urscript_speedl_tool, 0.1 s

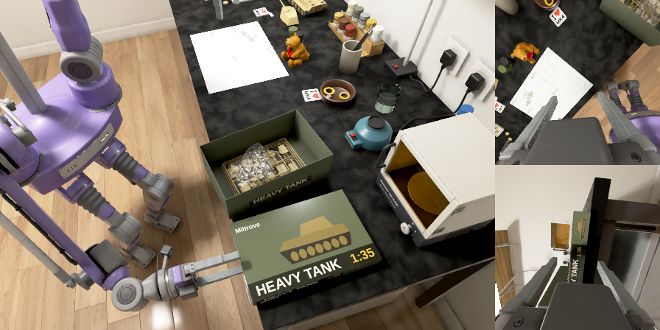R -66 726 261, 96 0 27, 0 100 0, 79. L -80 461 901, 0 100 0, -48 0 -87, 80. Camera 1501, -4 80 60, 100 5 0

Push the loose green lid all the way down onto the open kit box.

speedl(in_tool([-0.001, 0.000, 0.004, 0.00, -0.09, 0.00]), a=5) # right
rq_move(18) # right
speedl(in_tool([0.000, 0.000, 0.000, 0.00, 0.00, 0.00]), a=5) # left
rq_move(0) # left
